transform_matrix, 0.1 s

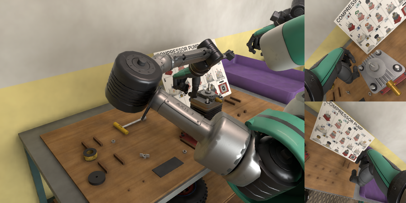R 417 -343 283, 0 1 -100, 100 -9 0, 12, tips 17 28 107, 18 66 108, 6 43 74, -10 41 66, -21 38 59. L 473 0 181, 2 0 -100, -98 19 -2, 2, tips 17 -36 105, 18 -62 108, 6 -43 74, -10 -40 65, -21 -39 59. Base. Camera -77 614 578, 69 -56 -46, -63 -78 1
right matrix: 0.088 0.996 0.002 0.417 0.996 -0.088 0.010 -0.343 0.010 0.001 -1.000 0.283; gripper: 0.012; thumb: 0.017 0.028 0.107; index: 0.018 0.066 0.108; middle: 0.006 0.043 0.074; ring: -0.010 0.041 0.066; little: -0.021 0.038 0.059
left matrix: -0.189 -0.982 0.024 0.473 -0.982 0.189 -0.002 0.000 -0.003 -0.024 -1.000 0.181; gripper: 0.002; thumb: 0.017 -0.036 0.105; index: 0.018 -0.062 0.108; middle: 0.006 -0.043 0.074; ring: -0.010 -0.040 0.065; little: -0.021 -0.039 0.059
base: 0.000 0.000 0.000

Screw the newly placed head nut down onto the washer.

right matrix: 0.088 0.996 0.003 0.416 0.996 -0.088 0.010 -0.343 0.010 0.002 -1.000 0.284; ring: -0.010 0.041 0.065; little: -0.021 0.039 0.059
left matrix: -0.190 -0.981 0.030 0.442 -0.982 0.190 0.003 0.008 -0.009 -0.029 -1.000 0.181; gripper: 0.003; thumb: 0.018 -0.034 0.106
